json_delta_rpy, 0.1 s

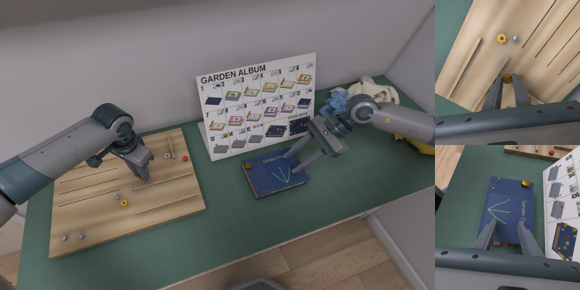R 518 -227 854, 0 59 -81, 100 0 0, 50. L 628 255 855, 0 0 -100, 74 68 0, 24. Base. Camera 223 143 1522, 54 -19 -82, -32 -95 1

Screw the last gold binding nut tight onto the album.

{"left": {"position": {"x": -10.0, "y": -24.2, "z": 1.7}, "rotation": {"roll": 0.1, "pitch": 0.0, "yaw": 7.7}, "grip": 0.00}}
